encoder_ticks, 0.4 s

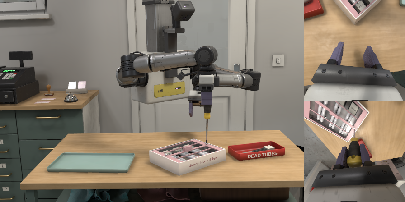R joints 105 29 -96 63 -79 98 167, 654 -236 222, 0 0 -100, -74 68 0, 31. L joints 84 11 -84 108 -124 69 50, 483 -132 126, 42 -49 -76, -76 -65 0, 56. Torso joints 252. Base. Camera 1675 -1148 496, -82 53 -19, 55 84 -3
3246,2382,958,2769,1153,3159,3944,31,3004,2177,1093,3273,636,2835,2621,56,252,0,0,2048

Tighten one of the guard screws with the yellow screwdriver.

3239,2381,981,2764,1138,3175,3558,21,3004,2177,1093,3273,636,2835,2621,56,252,0,0,2048
